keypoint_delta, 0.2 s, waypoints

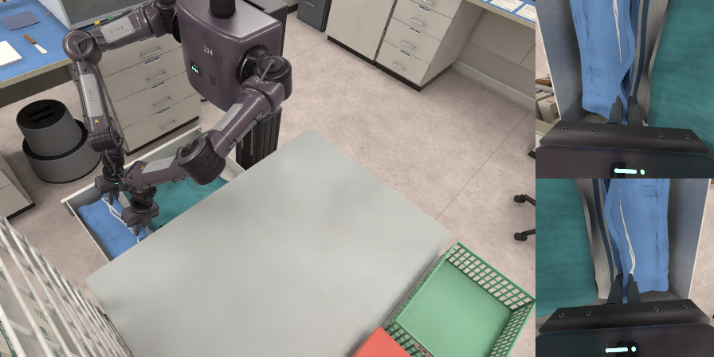R -501 1092 710, -22 95 -21, -71 -31 -64, 7. L -378 1092 586, -23 95 -21, 71 31 64, 8. Base. Camera 1816, 5 79 61, 100 -7 0

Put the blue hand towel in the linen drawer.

R501500502497499496503502502 L501501502498498496504501502 B500500500
